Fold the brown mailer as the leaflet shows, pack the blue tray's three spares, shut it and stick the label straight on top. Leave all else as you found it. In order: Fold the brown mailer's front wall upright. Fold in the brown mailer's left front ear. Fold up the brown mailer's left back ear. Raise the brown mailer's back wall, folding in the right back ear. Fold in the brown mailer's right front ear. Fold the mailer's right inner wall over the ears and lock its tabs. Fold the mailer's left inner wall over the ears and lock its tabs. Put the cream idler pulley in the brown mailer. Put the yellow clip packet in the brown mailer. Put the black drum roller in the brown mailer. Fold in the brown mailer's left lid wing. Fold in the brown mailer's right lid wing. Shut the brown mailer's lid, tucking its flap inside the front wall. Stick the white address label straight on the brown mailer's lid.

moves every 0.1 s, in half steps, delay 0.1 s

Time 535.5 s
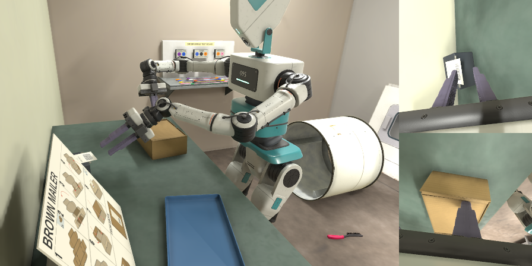C522 R456618577523586454589501546000e477568672 L419618493421555474546582534037e541588483

L468506482
L446508467
L446506467
L460502475500500500463
L478500487
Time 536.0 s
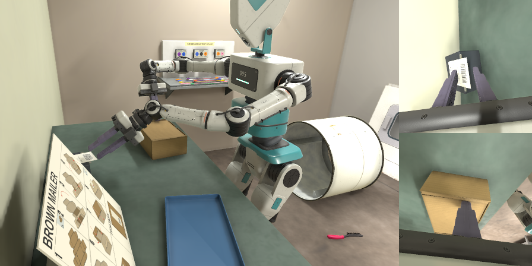C522 R456618577523586454589501546000e477568672 L409620486421556474546582534037e536585489

L492498495
L499498498
L500498500
L502508503
L501502502
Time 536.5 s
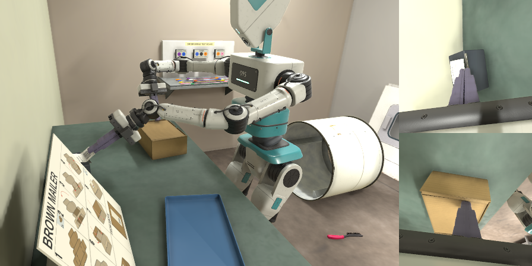C522 R456618577523586454589501546000e477568672 L407618485421555473545583534000e535583490

L505484504
L508462505
L508450505
L507450508
L511452510
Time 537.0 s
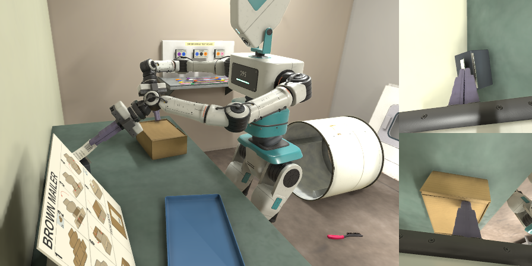C522 R456618577523586454589501546000e477568672 L409609487421555474546582534000e535581488

L515454510
L517456513
L518460515
L510476508
hold
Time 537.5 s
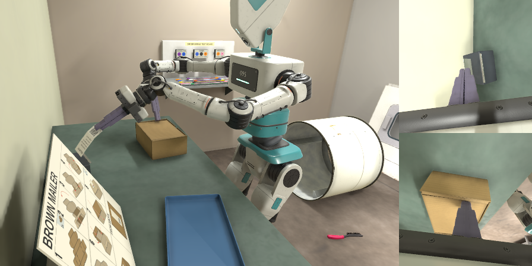C522 R456618577523586454589501546000e477568672 L414596490421555474546582534000e536576484

hold
hold
hold
hold
L497504499
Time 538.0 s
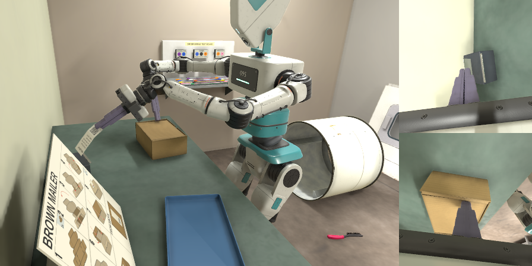C522 R456618577523586454589501546000e477568672 L414596490421555474546582534000e536576485

hold
hold
hold
L524502537500504500500e511506487
L550502572500506500500e518514480
L559500583500506500500e514512485
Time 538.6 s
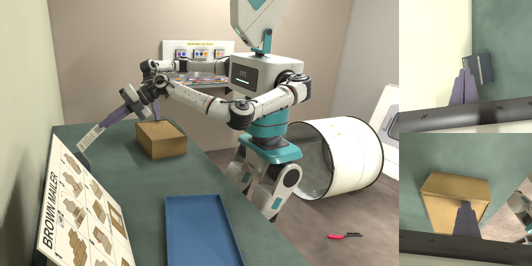C522 R456618577523586455589501546000e477568672 L418597496420555475547582533000e537577483

L558500582500506500500
L558502582502506499500
L556502583501506497500
L558500584499506498500
L558502584499506498500
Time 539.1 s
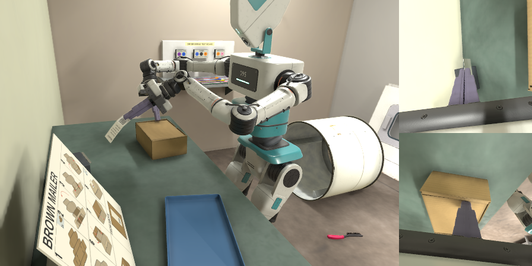C522 R456618577523586454589501546000e477568672 L434596519419555480548582530000e540580482

L556502583502506499500
L558500584502506499500
L556500583499506498500
L556502583499506498500
L556512583502506499500e479502538
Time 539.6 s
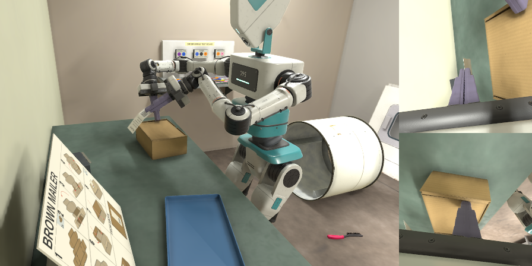C522 R456618577523586454589501546000e477568672 L450596542418555485550582527000e536583488

L553520578
L544526562500502500500
L533532548
L527540530
L522544517
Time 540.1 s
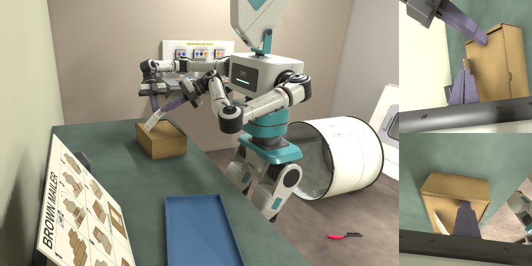C522 R456618577523586454589501546000e477568672 L464603561417555487550582526000e532587498

L521546511
L518546510
L510540506
L507532503
L503520501
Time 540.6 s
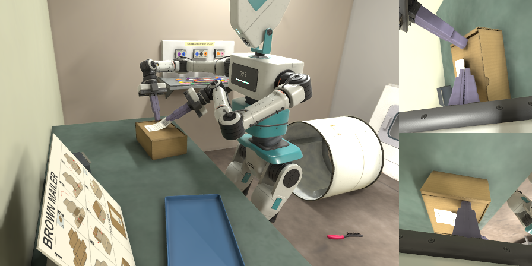C522 R456618577523586454589501546000e477568672 L468614563417555487550582526000e534593499

hold
L497502499
L497502499
hold
hold
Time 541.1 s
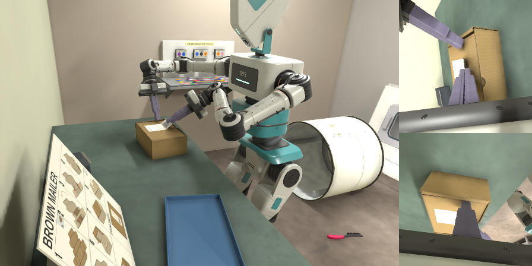C522 R456618577523586454589501546000e477568672 L468615563418555487551582526000e534594499

hold
hold
hold
L497500499
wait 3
R500494500502500499500
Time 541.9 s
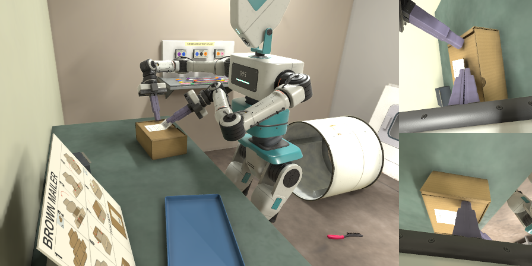C522 R456618577523586454589501546000e477568672 L468615563418555487551582526000e534594499

R498476492501500502500
R492474463504502507500 L500500500
R487490435510502508500
R482500420512502509500e466482413
R480502419513502511500e472478410
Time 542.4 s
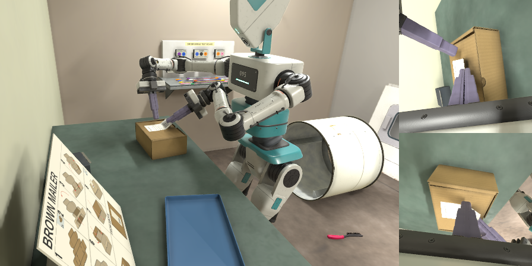C522 R454615570520588458589502545000e474566664 L468615563418555487551582526000e534594499

R483502421513502513500e477478411
R485504428512502512500 L500502500499500498514
R489516455 L499496503
R496530486502500503500 L499496503500500500500
R498524501 L499496503
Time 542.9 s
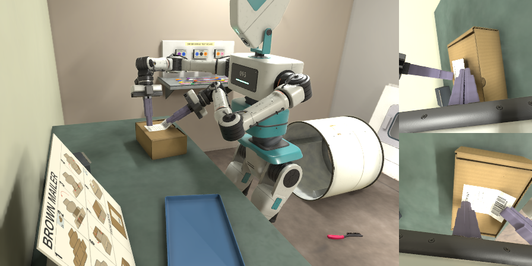C522 R450617550511594467589505545000e469562642 L468615563418556487551582526014e534594500

R498512501 L499494503
L508496505
R498510501 L517498509
R498498501 L530500515
R505486504 L537496515501500497540
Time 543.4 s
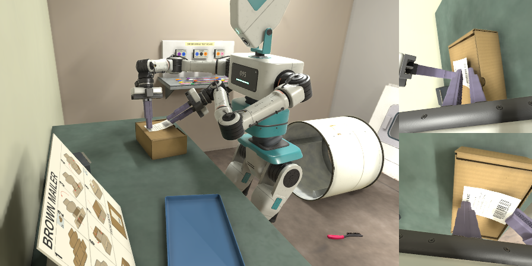C522 R450618550511594467589505545000e469562642 L471613565418555487551582526014e533594502

R532482518 L530470496501500490540
R558490531 L520446472503500482540
R543512521 L521454441503500477540e503460454
R515530505 L526476419503500477525e516442421
R502524499 L529486408503500477500e529428404
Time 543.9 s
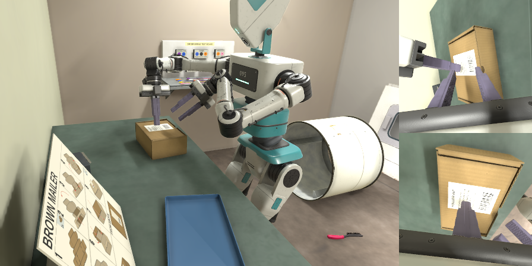C522 R458617555510594467589506545000e470562649 L478605560425565488561575527054e533589498

L531488407503500477500e542420403
R501498502 L532488409503498477500e555420404
R507486503 L532488409503498477500e565422414
R533482515 L530486410504500476500e574438425
R557490529 L533486411504500476500e573466440
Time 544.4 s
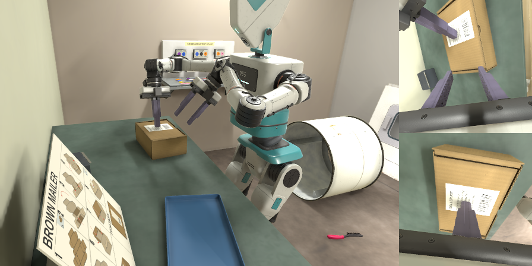C522 R459617555511594467589505545000e470562649 L487601534440579490574560530060e546569471

R541512522 L533488411503500477500e571484451
R514530508 L529490415501500478500
R500522500 L516494449501500486500
L507500484
R500498500 L499502498
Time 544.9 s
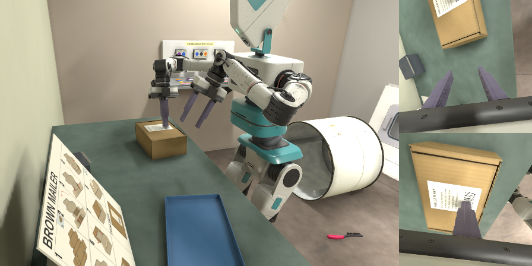C522 R467619559510594467589506545000e471563655 L495598513456590493585544531060e564563459

R499482503502500499540
R489452513503500501540
R478434534503500501540
R464446557503500501540
R452466575505500501540
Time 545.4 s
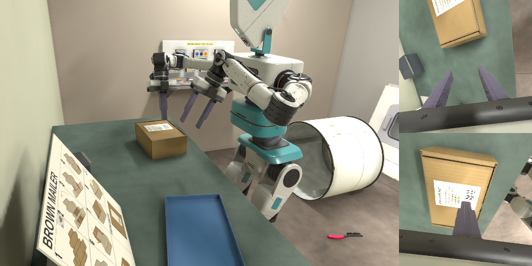C522 R463608564510594469589505545017e472558659 L495598513456590493584544531060e564563459

R447476583505500501533
R448478585505500501500
R448478585505500501500
R449478582505500501500e518484534
R449478582505500501500
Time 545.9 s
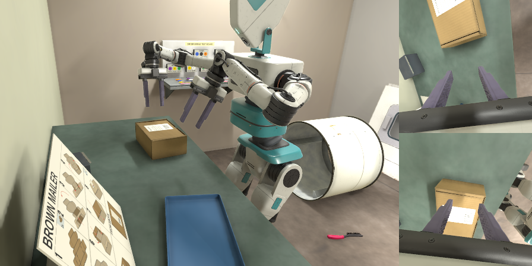C522 R449601587509596473589504545061e477556670 L495598513456590493584544531060e564564459

R451478578505500501500
R470488548
R490498515
hold
R501500497
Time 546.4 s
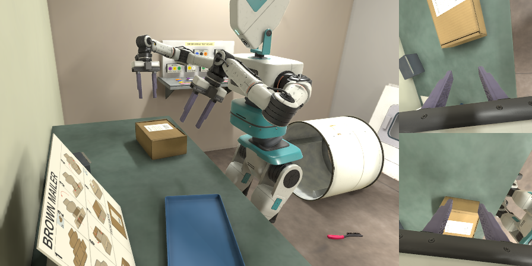C522 R440598600508596475589504545061e478555674 L495598513456590493584544531060e563564459

hold
hold
hold
L502500499
hold
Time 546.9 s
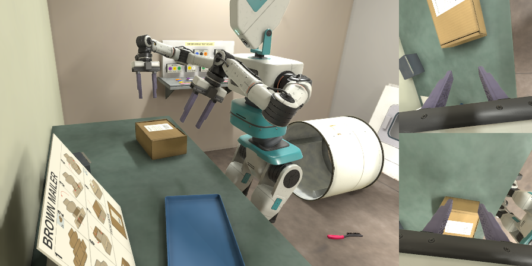C522 R440598600508597475589504545061e478555673 L495598513456590493584544531060e564564459

hold
hold
hold
hold
hold
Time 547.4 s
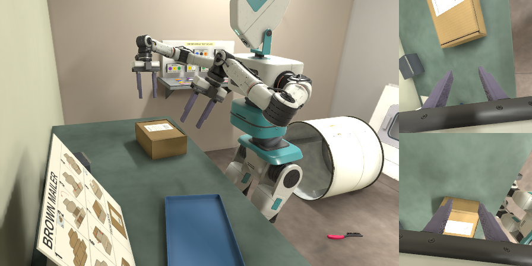C522 R440598600508597475589504545061e478555673 L495598513456590493584544531060e564564459

done
